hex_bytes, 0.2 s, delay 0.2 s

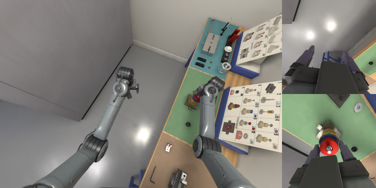R 419 803 291, 0 100 0, 41 0 -91, 65. L -75 711 299, 0 100 0, 100 0 -2, 94. Base. Camera 928, 0 93 36, 100 0 0

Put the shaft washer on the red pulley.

8027FD7B67FD802839408800800800800800800000800800800
